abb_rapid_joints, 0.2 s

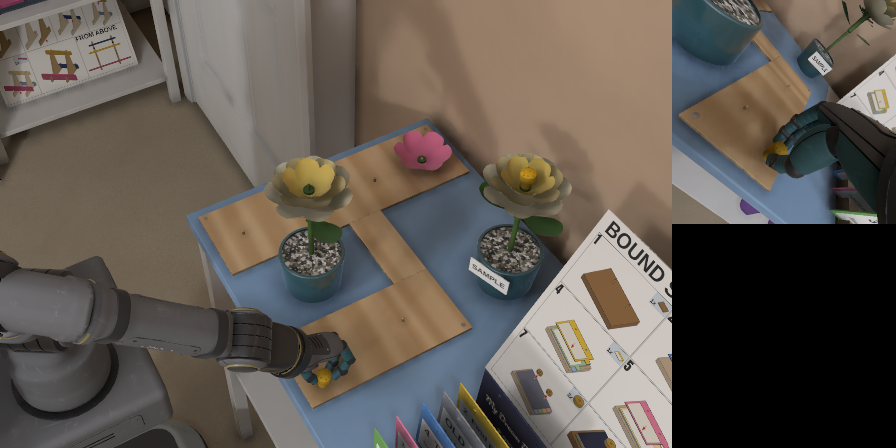R joints -58 -30 -96 133 -12 15 -36, 372 -192 812, 1 0 -100, 100 0 1, 14, tips 13 27 104, 18 53 105, 3 54 105. Torso joints 429. Camera 97 -735 1859, 31 56 -77, 87 -49 -1
MoveAbsJ [-57.6,-29.6,-96.3,133.2,-11.9,15.4,-36.4], vmax, fine, tool0;
g_MoveTo 14.3;
Set_thumb [12.8,26.6,104.0];
Set_index [18.3,52.8,104.9];
Set_middle [3.2,54.1,104.7];
Set_torso [429.4];

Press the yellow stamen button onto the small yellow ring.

MoveAbsJ [-54.7,-29.1,-92.6,132.7,-11.1,17.5,-36.1], vmax, fine, tool0;
g_MoveTo 0.4;
Set_thumb [13.8,38.5,100.0];
Set_index [17.3,45.2,102.6];
Set_middle [3.5,50.4,103.4];
